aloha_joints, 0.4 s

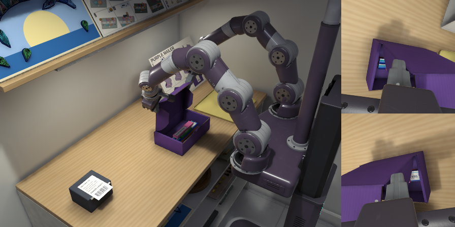R joints 4 18 23 87 35 45 -20, 525 -128 210, 22 40 -89, -8 -90 -42, 0. L joints 3 28 6 96 37 45 -23, 531 121 208, 21 -41 -89, 5 -90 43, 0. Torso joints 718. Base. Camera -198 1006 962, 49 -67 -56, -82 -57 -3
[0.055, 0.485, 0.109, 1.668, 0.640, 0.778, -0.397, 0.00, 0.068, 0.313, 0.405, 1.517, 0.619, 0.793, -0.353, 0.00, 0.718, 0.000, 0.000, 0.000]

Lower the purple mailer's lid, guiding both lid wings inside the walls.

[0.059, 0.425, 0.173, 1.804, 0.687, 0.733, -0.489, 0.00, 0.068, 0.235, 0.481, 1.646, 0.659, 0.756, -0.433, 0.00, 0.722, 0.000, 0.000, 0.000]
